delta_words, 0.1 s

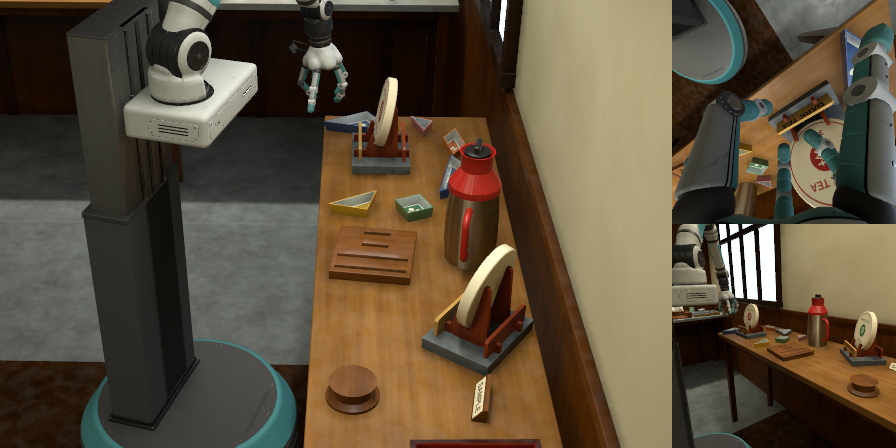R -23 1190 2556, 10 99 0, 99 -10 -2, 54, tips 0 -35 146, 108 -35 133, 20 28 146, -20 28 147, -112 -37 129. Base. Camera 2203, 0 53 85, 100 0 0

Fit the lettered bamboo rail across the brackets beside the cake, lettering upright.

R left 1 tipaway 0 open 12t500495500i504499496m504505500r496505500l500500500 B500500500
